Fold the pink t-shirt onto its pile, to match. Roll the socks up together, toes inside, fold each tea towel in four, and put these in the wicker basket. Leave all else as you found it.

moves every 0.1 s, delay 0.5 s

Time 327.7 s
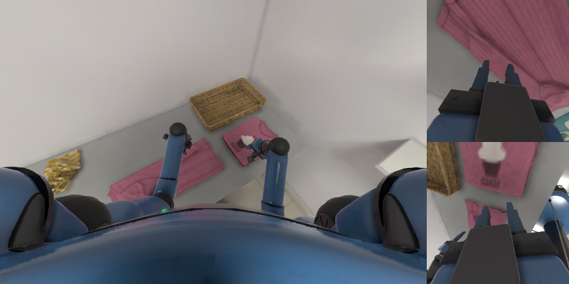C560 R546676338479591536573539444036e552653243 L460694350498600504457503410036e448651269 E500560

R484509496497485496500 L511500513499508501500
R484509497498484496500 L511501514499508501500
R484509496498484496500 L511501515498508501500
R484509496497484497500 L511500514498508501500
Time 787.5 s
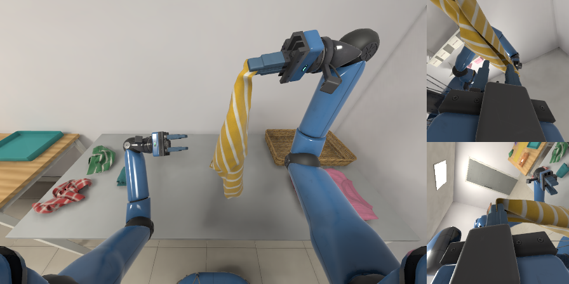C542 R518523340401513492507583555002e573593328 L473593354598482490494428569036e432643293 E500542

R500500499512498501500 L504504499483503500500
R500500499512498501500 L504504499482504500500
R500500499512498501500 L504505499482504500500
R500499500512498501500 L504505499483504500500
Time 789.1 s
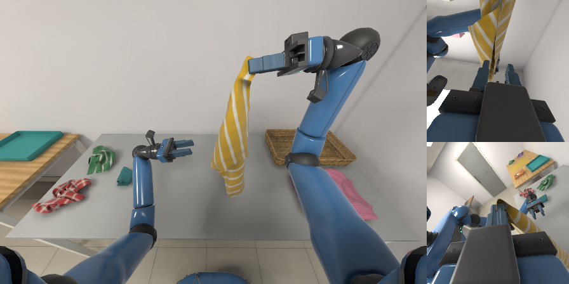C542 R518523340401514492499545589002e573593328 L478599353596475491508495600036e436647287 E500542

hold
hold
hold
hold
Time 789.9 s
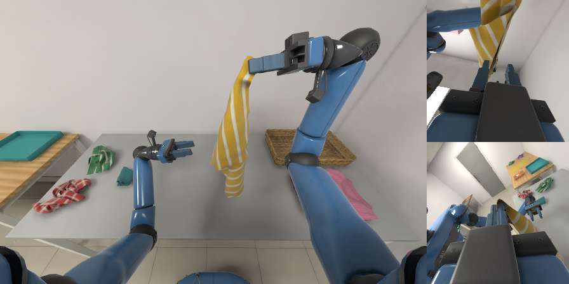C542 R518523340401514493499543590002e573593328 L478599354596474491509499600036e436647287 E500542

hold
hold
hold
hold
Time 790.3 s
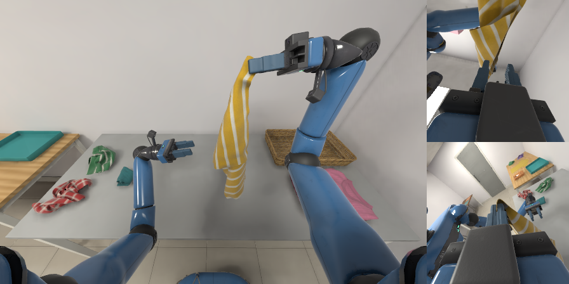C542 R518523340401514493499543590002e573593328 L478599354596474491509499600036e436647287 E500542

hold
R500499499503499500500
R500499499506499501500
R500500500509499501500
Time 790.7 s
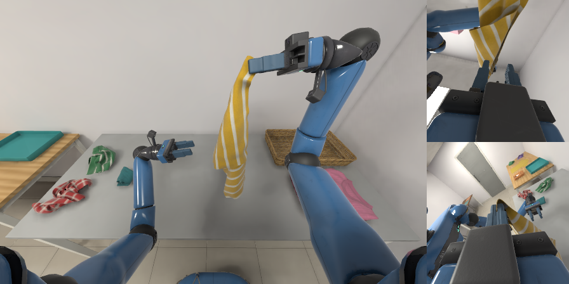C542 R518523340401514493499543590002e573593328 L478599354596474491509499600036e436647287 E500542

R500500500512499501500
R500500500515498501500
R500500499517497501500
R500499499518497502500
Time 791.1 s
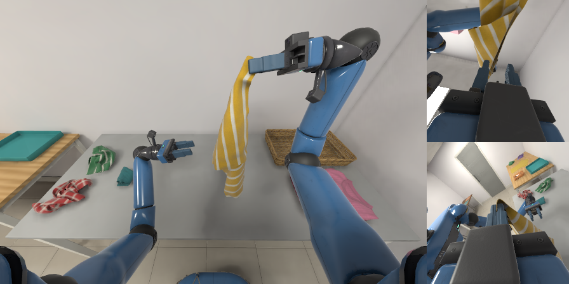C542 R518523339401514492498539592002e573593328 L478599354596474491509499600036e436647287 E500542

R500499500518498502500
R500500500518498501500
R500500499518498501500
R500499499518498502500
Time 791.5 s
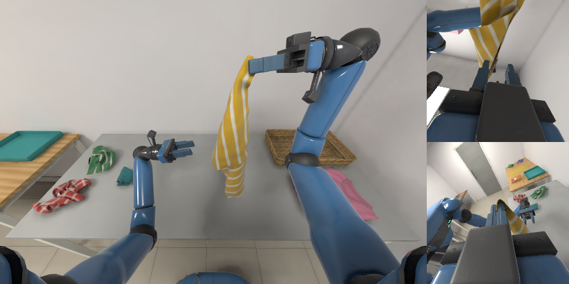C542 R518523340401514492495518598002e573593328 L478599354596474491509499600036e436647287 E500542

R500499500518497502500
R500500500518497501500
R500500499518498501500
R500499499518498502500
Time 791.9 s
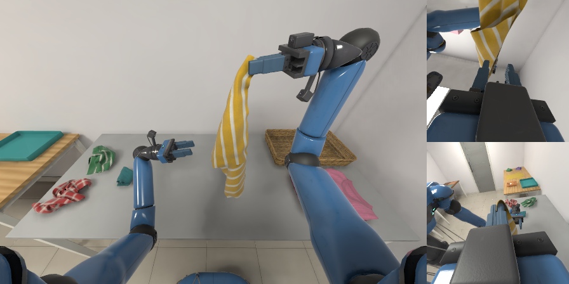C542 R518523340401514493492494599002e573593328 L478599354596474491509499600036e436647287 E500542

R500499500517497502500
R500500500517497501500
R500500499518498501500
R500500499518498502500
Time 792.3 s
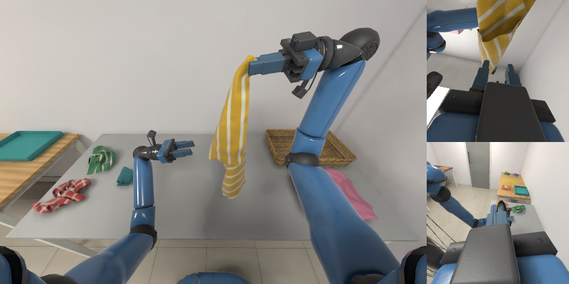C542 R518523340401514493488463592002e573593328 L478599353596474491509499600036e436647287 E500542

R500499500518498502500
R500499500518497501500
R500499499518497501500
R500500499518498502500
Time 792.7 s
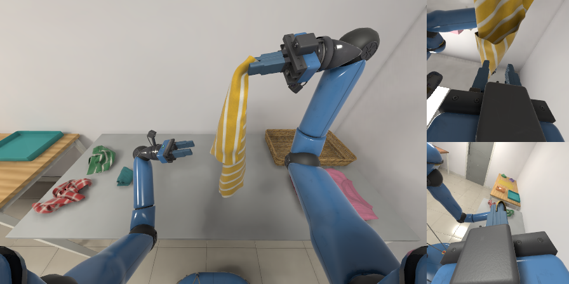C542 R518523340401514492486443581002e573593328 L478599354596474491509499600036e436647287 E500542

R500500500518498502500
R500500500518498502500
R500499499518497501500
R500499499518497501500
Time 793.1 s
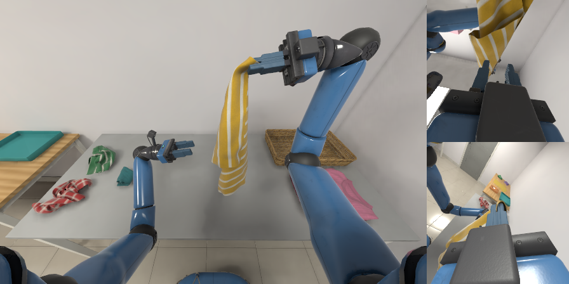C542 R518523340401514492484421559002e573593328 L478599354596474491509499600036e436647287 E500542

R499500500518498502500
R499500500518498502500
R500499500517497501500
R501499499515498501500
